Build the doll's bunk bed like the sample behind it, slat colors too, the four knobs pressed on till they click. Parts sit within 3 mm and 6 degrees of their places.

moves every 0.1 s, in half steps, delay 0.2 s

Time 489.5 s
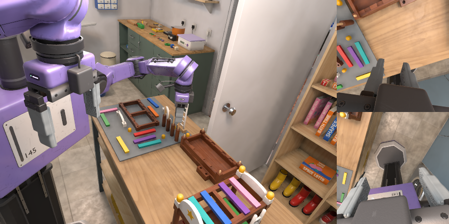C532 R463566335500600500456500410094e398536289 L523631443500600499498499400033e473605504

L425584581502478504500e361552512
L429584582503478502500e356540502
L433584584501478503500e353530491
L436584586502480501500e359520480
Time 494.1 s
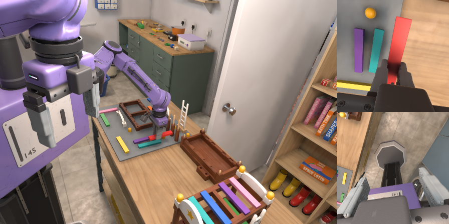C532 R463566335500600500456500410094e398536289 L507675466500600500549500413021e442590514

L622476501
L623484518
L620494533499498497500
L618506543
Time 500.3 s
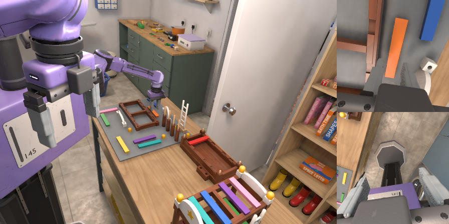C532 R463566335500600500456500410094e398536289 L500689551500600500587500549034e431601514

L501528498
hold
hold
L500498500500500500478
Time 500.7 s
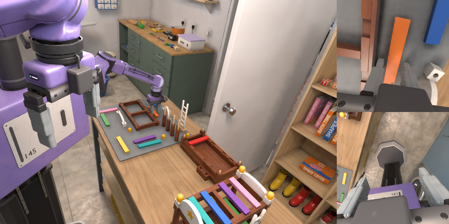C532 R463566335500600500456500410094e398536289 L500696550500600500587500549034e434603513

hold
hold
hold
hold
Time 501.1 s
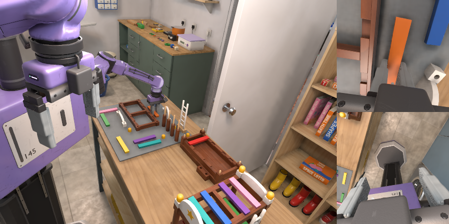C532 R463566335500600500456500410094e398536289 L500696550500600500587500549021e434603514

hold
L500492500
L500480500500502500500e489500498
L499458497500508500500
L500434493500518500500
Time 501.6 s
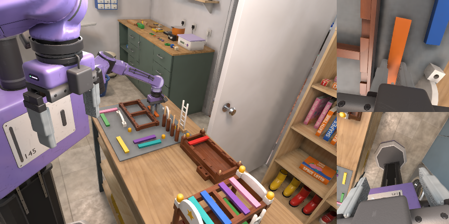C532 R463566335500600500456500410094e398536289 L500695550500600500587500549021e434603514

L500408484500526500500
L500388472500534500500e462466498
L502382453499536502500e455466494
L502386437499538502500
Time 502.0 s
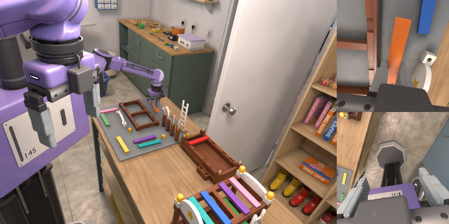C532 R463566335500600500456500410094e398536289 L500683549500600500592500539021e430600513

L504400417499538502500
L506414402499540502500
L510430388497540501500e476472493
L515444379497538501500e490484497
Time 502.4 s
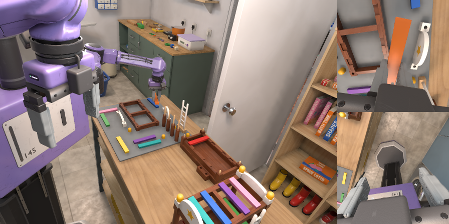C532 R463566335500600500456500410094e398536289 L500663537500600501599500516021e422593512

L520460373497538501500
L529470371499538502500
L539484373499540502500
L550490374500538500500
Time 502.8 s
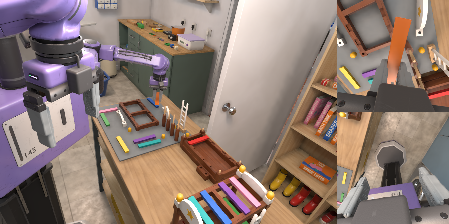C532 R463566335500600500456500410094e398536289 L503654516500600500600500493021e419589512

L562500381498538499500e584508511
L574504388498538499500e598516511
L584510399498538499500
L595514407498538499500
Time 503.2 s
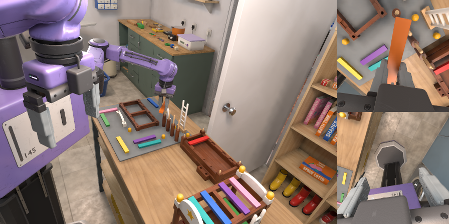C532 R463566335500600500456500410094e398536289 L512652494500600501595501469021e429588513

L602520416498538499500
L609524424500538500500
L612530435501538498500
L613538441501538498500
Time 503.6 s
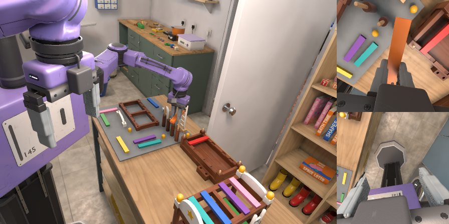C532 R463566335500600500456500410094e398535289 L529655478499600500585501448021e450591513

L611548449499538497500
L608560454499538497500
L596578463499538497500e589528438
L577590471499536497500
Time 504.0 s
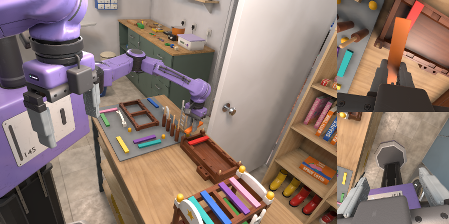C532 R463566335500600500456500410094e398535289 L549662467499600500571501429021e473594505

L549586482499530497500
L526566494502522497500
L509538501501512498500
L502516504501506498500
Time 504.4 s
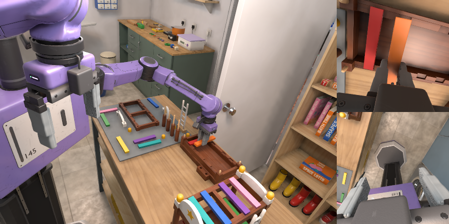C532 R463566335500600500456500410094e398536289 L561677461499600500554500416021e487598495

hold
hold
hold
L499508502
L497516501
